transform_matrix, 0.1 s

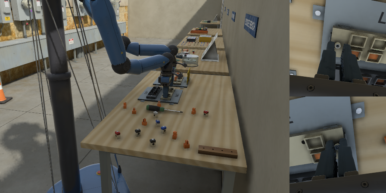R 483 -79 40, 0 0 -100, -58 -82 1, 9. L 590 75 57, 0 0 -100, -58 -81 0, 14. Base. Camera -138 -1402 564, 32 88 -34, 94 -34 0
right matrix: 0.817 -0.577 -0.005 0.483 -0.577 -0.817 -0.005 -0.079 -0.001 0.007 -1.000 0.040; gripper: 0.009
left matrix: 0.811 -0.585 -0.002 0.590 -0.585 -0.811 0.000 0.075 -0.002 0.002 -1.000 0.057; gripper: 0.014
base: 0.000 0.000 0.000

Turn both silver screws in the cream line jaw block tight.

right matrix: 0.816 -0.577 -0.002 0.483 -0.577 -0.816 -0.004 -0.079 0.001 0.005 -1.000 0.037; gripper: 0.000
left matrix: 0.811 -0.585 -0.003 0.590 -0.585 -0.811 0.000 0.075 -0.002 0.002 -1.000 0.057
